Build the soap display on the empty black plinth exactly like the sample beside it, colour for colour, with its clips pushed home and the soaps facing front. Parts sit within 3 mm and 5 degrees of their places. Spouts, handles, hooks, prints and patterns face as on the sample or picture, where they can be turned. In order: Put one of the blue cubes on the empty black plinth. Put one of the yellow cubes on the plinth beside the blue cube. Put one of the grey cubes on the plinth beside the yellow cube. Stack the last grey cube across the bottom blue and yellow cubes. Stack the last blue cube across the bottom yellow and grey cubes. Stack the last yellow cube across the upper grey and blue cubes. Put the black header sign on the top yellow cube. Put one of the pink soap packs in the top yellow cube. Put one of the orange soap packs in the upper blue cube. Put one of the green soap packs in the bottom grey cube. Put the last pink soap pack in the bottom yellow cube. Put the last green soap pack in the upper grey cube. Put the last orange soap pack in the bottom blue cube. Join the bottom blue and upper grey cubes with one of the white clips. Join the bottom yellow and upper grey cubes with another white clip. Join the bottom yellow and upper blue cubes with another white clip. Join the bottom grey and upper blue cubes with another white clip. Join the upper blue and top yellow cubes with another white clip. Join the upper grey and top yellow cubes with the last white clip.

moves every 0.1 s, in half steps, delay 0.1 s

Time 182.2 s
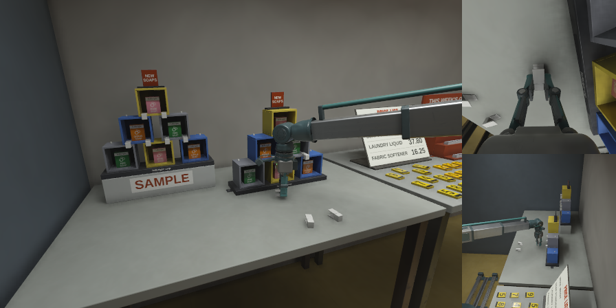C516 R545594441500600500507500600017e565533426

hold
hold
R500504500500500500513
hold
hold
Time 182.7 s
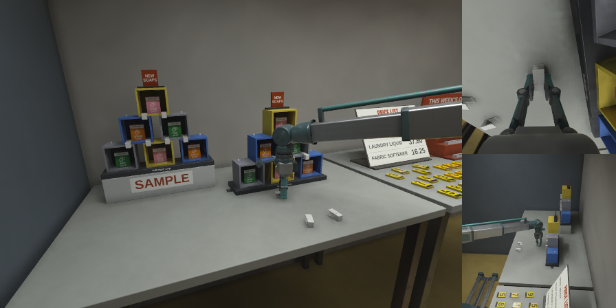C516 R545595441500600500507500600017e565534426

hold
hold
R500498500
hold
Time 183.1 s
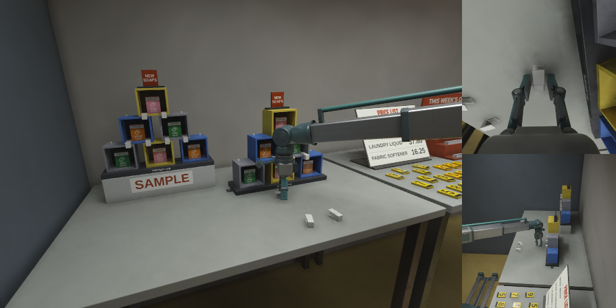C516 R545596441500600500507500600030e565534426

hold
R500472500501496498500
R502450501500488496500
R503446503501466492500
R505462504501446485500
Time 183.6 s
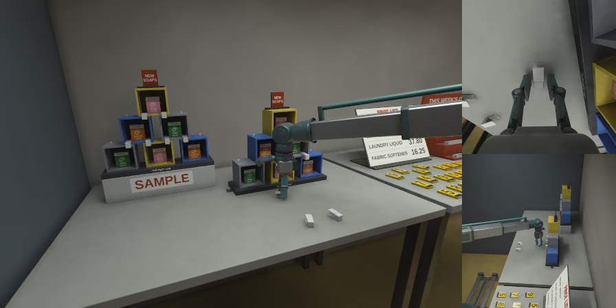C516 R545592441500600500505500600030e565531426

R507478505503430482500
R506486507505424481500
R507488505507420481500
R506488507509420482503
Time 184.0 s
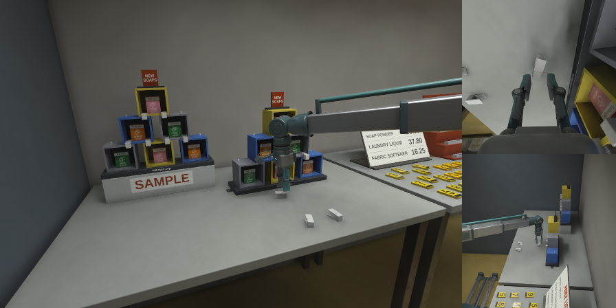C516 R546587442509600503471500596030e561527425

R506488507511420483500
R506488507513420483500
R506488507515420484500
R504488506516420487500
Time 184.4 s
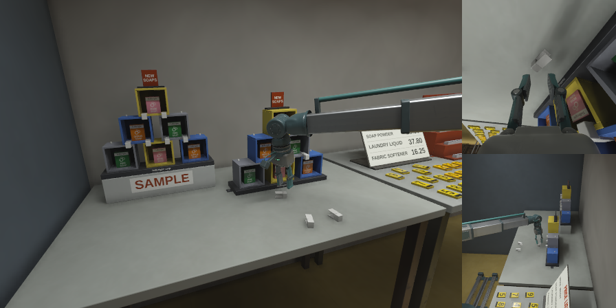C516 R547585443515598514431500572033e559526421

R507490505517420489500
R507492505517420494500
R506494502517420496500
R504494500518420498500
